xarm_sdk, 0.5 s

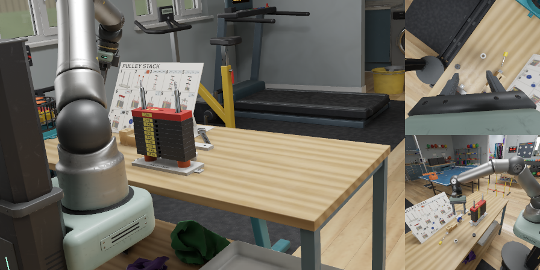R 464 449 1028, -22 22 -95, 73 68 -1, 64. Base. Camera -554 -801 1294, 74 61 -28, 61 -79 -9
arm.set_servo_cartesian([463.6, 449.3, 1027.9, -179.6, -18.1, 132.8])
arm.set_gripper_position(494)
base.move(0.0, 0.0, 0.0)

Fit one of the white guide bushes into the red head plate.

arm.set_servo_cartesian([458.4, 525.5, 922.0, -180.0, -26.7, 147.6])
